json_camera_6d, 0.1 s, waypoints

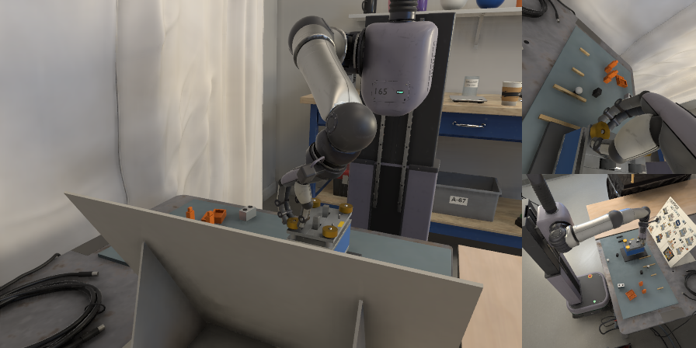R 58 80 649, 0 95 31, -61 -24 75, 18, tips 12 24 104, 20 55 105, 5 55 105, -8 36 47. Base. Camera 1146, 0 -95 -31
{"arm": {"position": [0.058, 0.080, 0.649], "rotation": [-0.792, 0.190, -0.579, -0.610, -0.244, 0.754], "gripper": 0.018, "thumb": [0.012, 0.024, 0.104], "index": [0.020, 0.055, 0.105], "middle": [0.005, 0.055, 0.105], "ring": [-0.008, 0.036, 0.047]}, "base": [0.000, 0.000, 0.000]}

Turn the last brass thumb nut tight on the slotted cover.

{"arm": {"position": [0.058, 0.079, 0.649], "rotation": [-0.829, 0.177, -0.530, -0.559, -0.256, 0.789], "gripper": 0.004, "thumb": [0.013, 0.027, 0.104], "index": [0.020, 0.054, 0.105], "middle": [0.005, 0.054, 0.105], "ring": [-0.008, 0.035, 0.047]}, "base": [0.000, 0.000, 0.000]}
